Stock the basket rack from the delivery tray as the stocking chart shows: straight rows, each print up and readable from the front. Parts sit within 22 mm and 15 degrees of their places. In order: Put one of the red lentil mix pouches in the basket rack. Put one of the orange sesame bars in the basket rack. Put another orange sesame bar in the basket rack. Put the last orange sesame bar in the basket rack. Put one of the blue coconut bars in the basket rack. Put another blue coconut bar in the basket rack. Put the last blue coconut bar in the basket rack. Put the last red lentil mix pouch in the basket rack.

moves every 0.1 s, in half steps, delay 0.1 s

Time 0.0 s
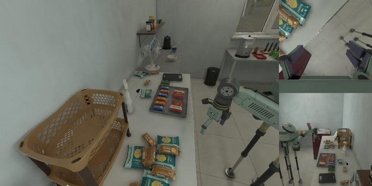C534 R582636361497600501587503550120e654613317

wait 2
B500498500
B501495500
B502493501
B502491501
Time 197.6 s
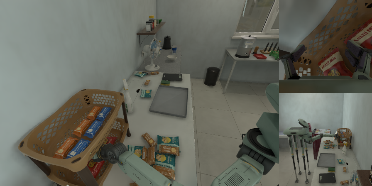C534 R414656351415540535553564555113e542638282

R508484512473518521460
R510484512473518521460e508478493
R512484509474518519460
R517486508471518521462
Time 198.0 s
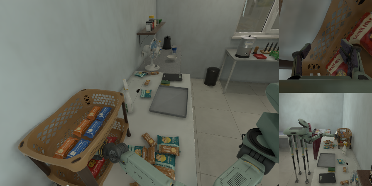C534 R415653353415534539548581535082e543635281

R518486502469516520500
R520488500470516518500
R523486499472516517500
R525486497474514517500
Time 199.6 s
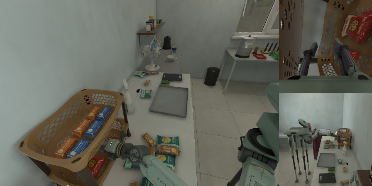C534 R438642348414529542538592514049e559629264

R517492489532486484500
R516492491532484484500
R519490490532484484500
R521492488532484484500
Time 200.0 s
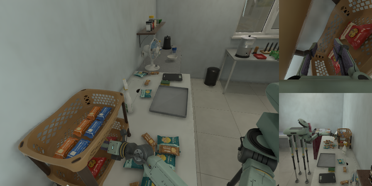C534 R441640346413529539544581539049e560636261

R525490487532484484500
R529490488532484484500e510518490
R533488488532484484500
R536490485530484484500
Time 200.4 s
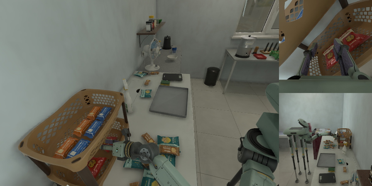C534 R447638343412530536547564561049e562642259

R540492484530484482500
R542494484530484482500
R544494485528482481500
R546496483528482481500
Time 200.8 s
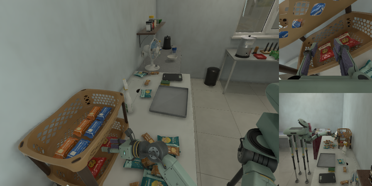C534 R455636340412533533545543578049e565645256

R548498484526482481500
R551500482527482479500
R553502482525482479500
R555502481525480479500
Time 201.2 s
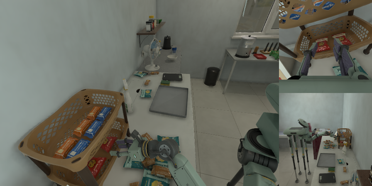C534 R466636336413539528538520590049e569648253

R555502481524480481500e523496486
R555502483520482482500
R557498483512488484500
R561496484503496486540
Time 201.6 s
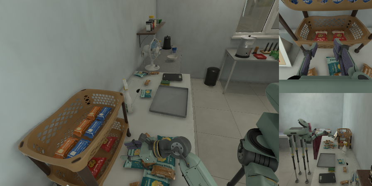C534 R477636333415546524527501596049e574648250

R572490480498500489540
R576488479496500489540
R561484484495500485540
R539484490493502482540
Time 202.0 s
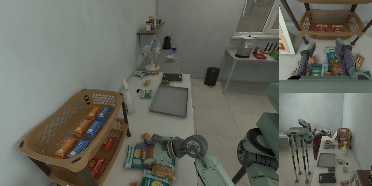C534 R492634329418553522526500597064e581645246

R517488495496502489540
R507494497499500496533
hold
hold
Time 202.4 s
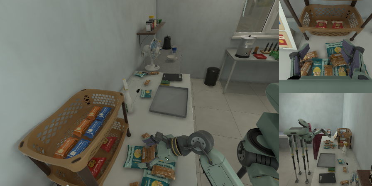C534 R495632328422558522526500596099e583640246

hold
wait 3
R498502500
hold
hold
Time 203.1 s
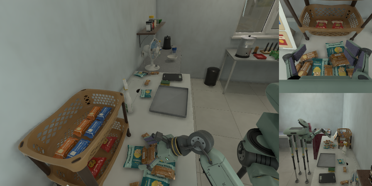C534 R495632328422559521526500596110e583640246

hold
hold
hold
hold
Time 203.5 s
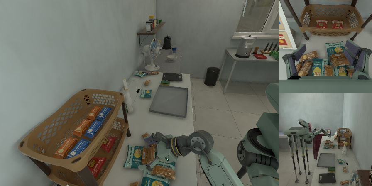C534 R495632328422559522526500596110e583640246

hold
hold
hold
hold
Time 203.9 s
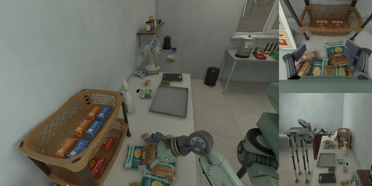C534 R495632328422559522526500596110e583640246

done
